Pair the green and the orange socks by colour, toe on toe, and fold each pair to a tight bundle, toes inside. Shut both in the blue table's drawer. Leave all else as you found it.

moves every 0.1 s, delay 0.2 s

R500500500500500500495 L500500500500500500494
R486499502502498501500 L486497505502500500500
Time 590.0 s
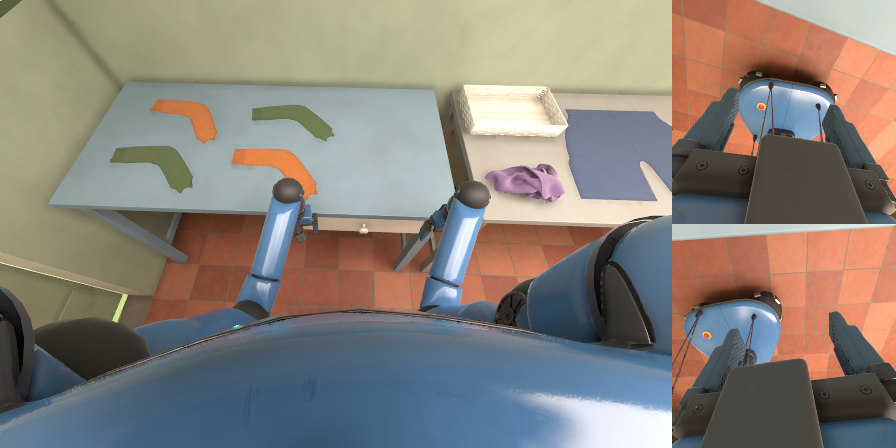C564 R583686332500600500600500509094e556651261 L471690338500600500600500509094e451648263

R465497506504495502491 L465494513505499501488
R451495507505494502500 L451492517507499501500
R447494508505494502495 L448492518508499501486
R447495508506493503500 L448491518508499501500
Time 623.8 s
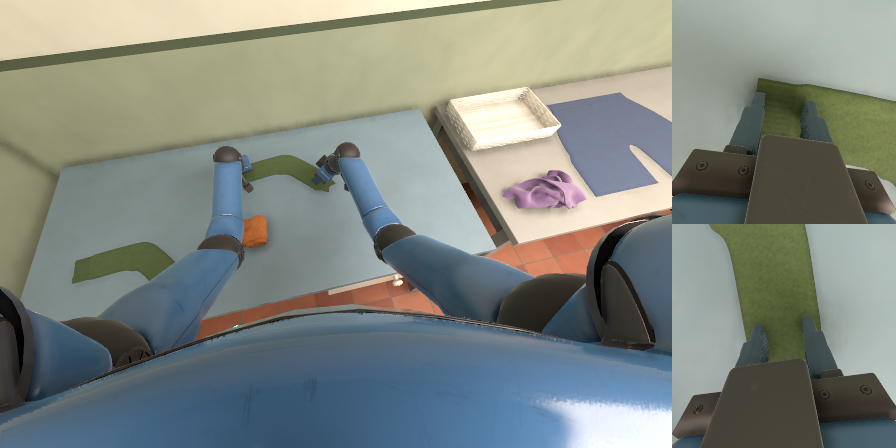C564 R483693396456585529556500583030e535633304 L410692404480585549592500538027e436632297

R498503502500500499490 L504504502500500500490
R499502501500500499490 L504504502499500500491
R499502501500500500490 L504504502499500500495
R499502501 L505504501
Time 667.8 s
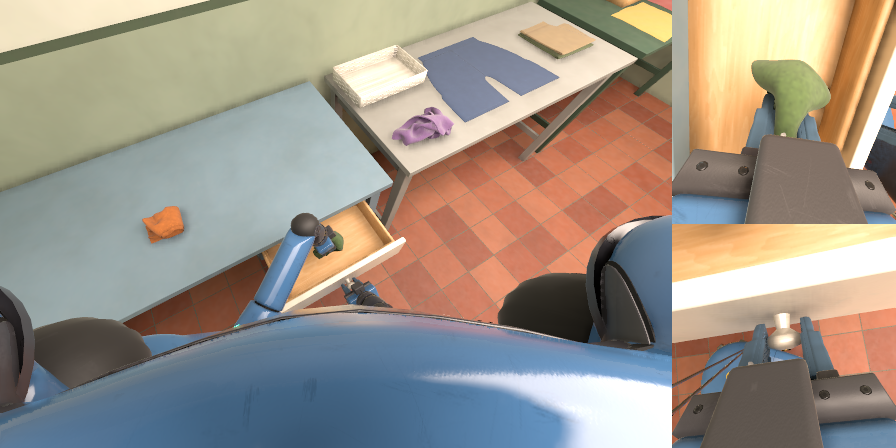C564 R512722301467576555586500551035e588640226 L500708333525596515550500414022e451650252

L537516521
L535516520
L529518517
L522520512
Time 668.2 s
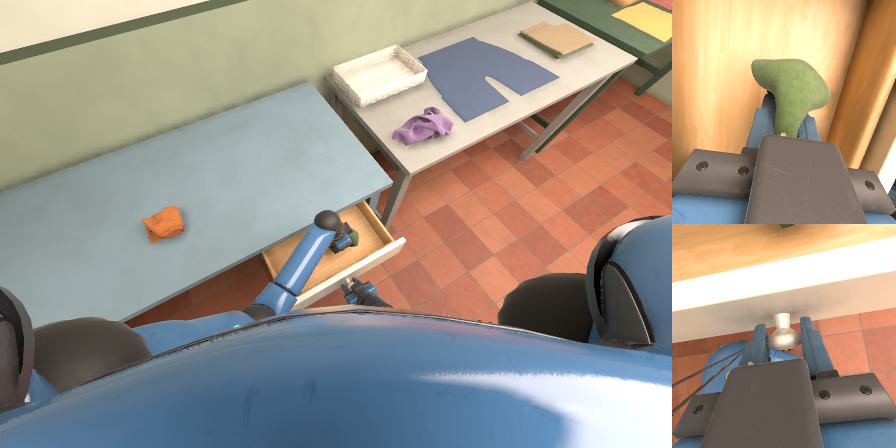C564 R512722301467576555586500551035e588640226 L515716342525596515551500414022e460647265

L515521508
L510519506500500500519
L505511503
L502502501500500500540
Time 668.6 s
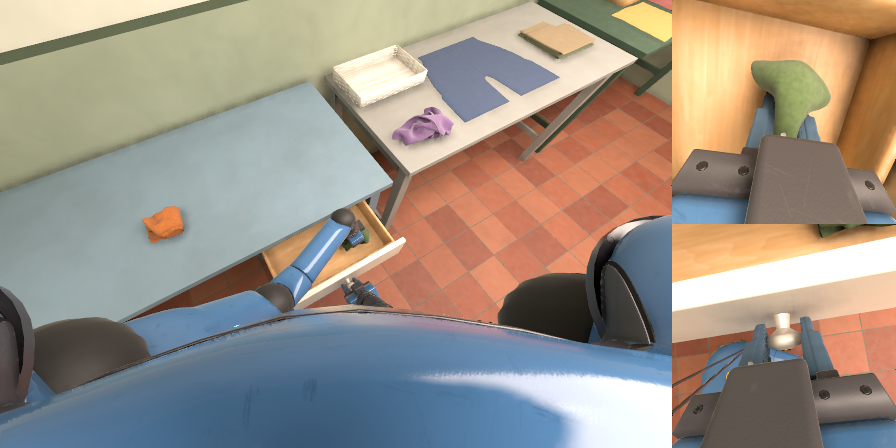C564 R512722301467576555586500551035e588640226 L523726346525596515550500414022e467643274

L500498500
L500498500500499500540
L500499500500499500540
L501498500500500500527
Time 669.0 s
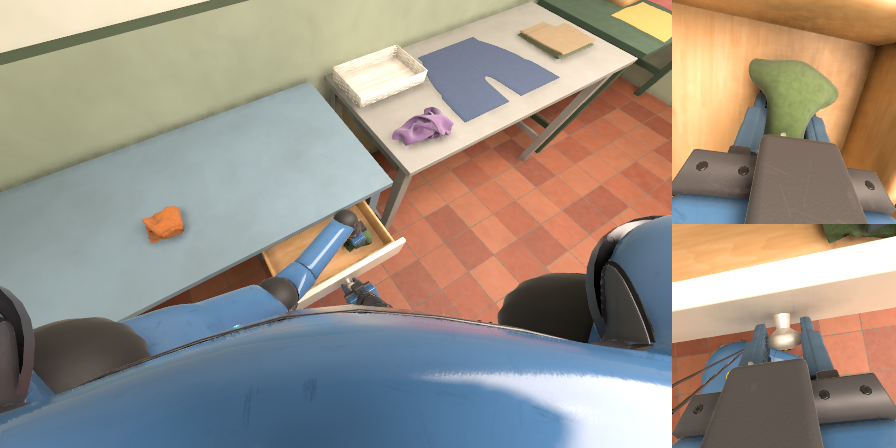C564 R512722301467576555586500551035e588640226 L523726346525596515550501414058e467642274

hold
hold
hold
hold
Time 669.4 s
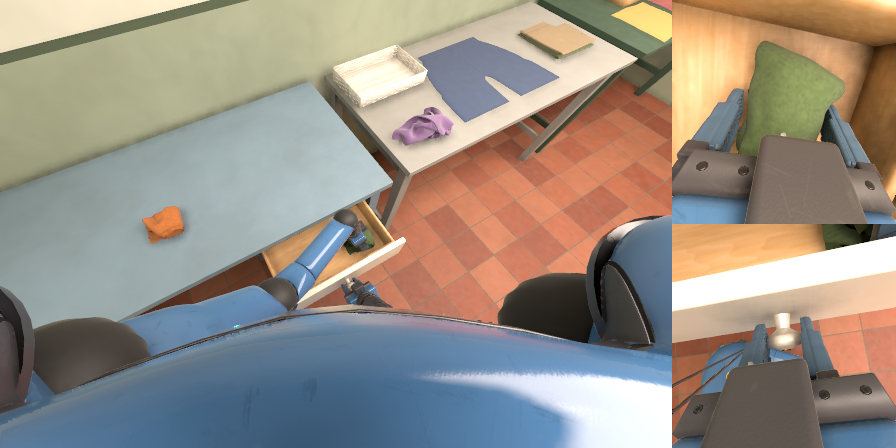C564 R512722301467576555586500551035e588640226 L523725346525596515550500414085e467642274

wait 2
L500476500
L500452500500500500503
L500444500
L501445500499500500504
L500446500
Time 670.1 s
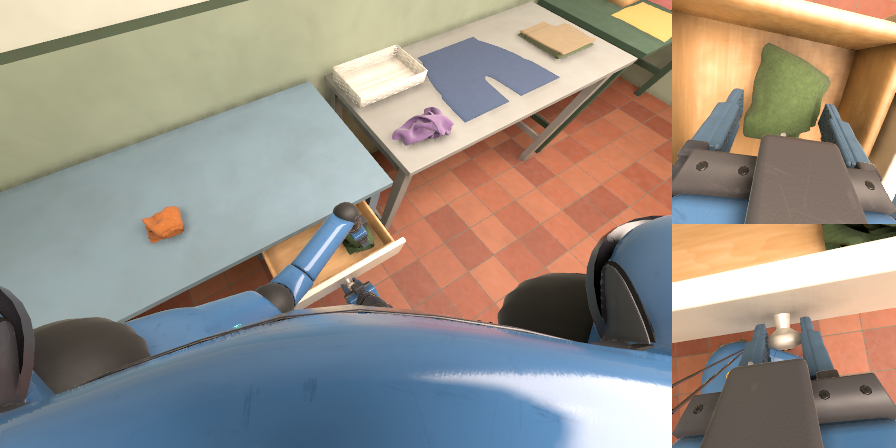C564 R512722301467576555586500551035e588640226 L523709346525595516551501414085e465644271

L497446500
L484453499
L469462499500500500500
L456477498
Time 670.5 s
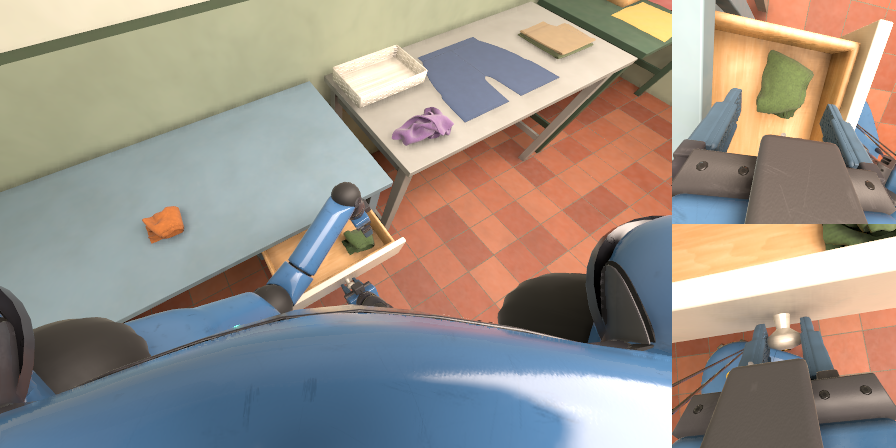C564 R512722301467576555586500551035e588640226 L520686346526595515551500414089e463645270

L448490498499500500503
L445496498
L445498498
L445498498500500501500
